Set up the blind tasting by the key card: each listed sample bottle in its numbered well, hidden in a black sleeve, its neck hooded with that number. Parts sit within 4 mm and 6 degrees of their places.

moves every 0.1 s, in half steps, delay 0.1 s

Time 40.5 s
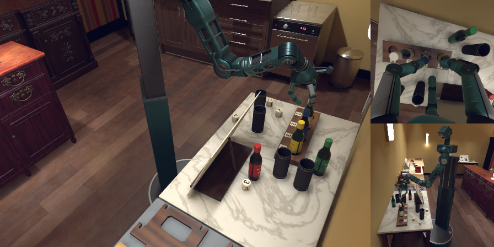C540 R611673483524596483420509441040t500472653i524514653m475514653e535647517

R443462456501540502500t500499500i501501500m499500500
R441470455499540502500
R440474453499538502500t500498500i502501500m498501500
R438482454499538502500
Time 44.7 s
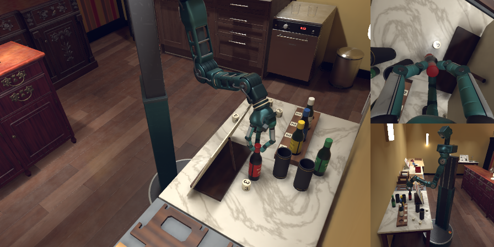C540 R557694442488596474424508564023t500481653i517510654m482510654e514655521

Rt500511494i485491491m516491491
Rt500509496i488493494m512493494
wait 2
R500486500
R502470501500498500500
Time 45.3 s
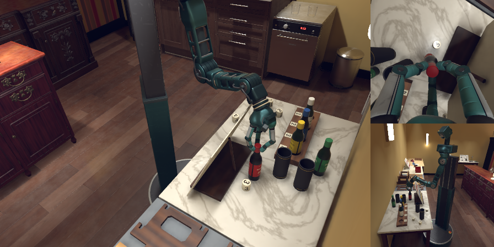C540 R557695442487596474424507564021t500481652i516509653m484509652e514655521

R510454512500490500500i488493493m512493493
R518446526500480500500t500511495i486492492m514492492
R529442541500472500500t500512494i485491491m516491491
R538440551500466500500t500513494i484491491m516490491
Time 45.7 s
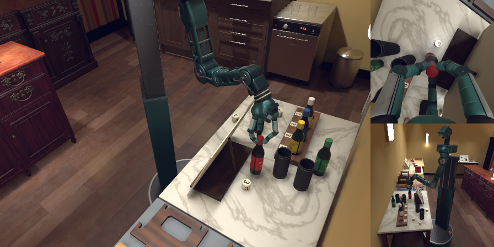C540 R559685445490596473418508556020t500481652i515509652m484509652e514655521

R546440557500464500500
R549442560502462499500m516490491
R551444564502462499500
R553446566502462499500
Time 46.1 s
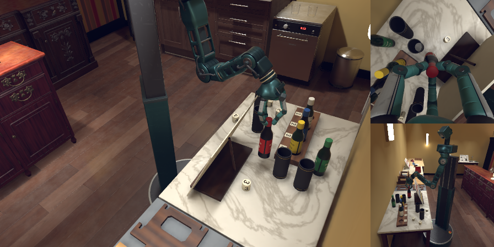C540 R569673457498596471406508533020t500482652i515509652m484509652e517654522

R555452565502464501500
R557456566502464501500
R559462570502462499500
R559466572502462499500
